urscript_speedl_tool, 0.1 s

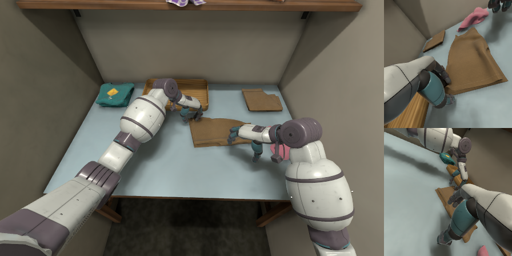R 210 609 382, -3 100 4, -68 -5 73, 100, tips 21 -2 153, 30 118 154, 6 118 154. L -3 693 625, -1 100 -1, -92 -2 -39, 39, tips 21 -29 153, 30 -88 155, 6 -88 155. Base. Camera 1529, 0 78 63, 100 0 0

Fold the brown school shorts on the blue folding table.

speedl(in_tool([0.000, 0.000, 0.000, 0.00, 0.00, 0.00]), a=5) # right
rq_move(41) # right
set_thumb([0.000, 0.000, 0.000]) # right
set_index([0.000, 0.000, 0.000]) # right
set_middle([0.000, 0.000, 0.000]) # right
speedl(in_tool([0.002, 0.007, -0.025, 0.00, 0.00, 0.00]), a=5) # left
rq_move(171) # left
set_thumb([0.000, 0.000, 0.000]) # left
set_index([0.000, 0.000, 0.000]) # left
set_middle([0.000, 0.000, 0.000]) # left
set_base([0.000, 0.000, 0.00])
